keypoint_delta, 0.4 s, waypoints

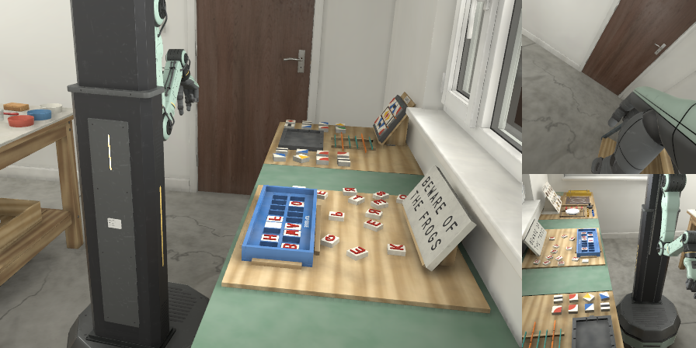R -313 462 2118, 0 100 0, 24 0 97, 40, tips 19 15 148, 19 97 150, 8 52 89, -14 49 79. Base. Camera 614, 1 33 94, 100 -3 0

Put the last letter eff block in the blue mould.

R500500499499500496501499505t500500500i500500500m500500500r500500499 B502500431
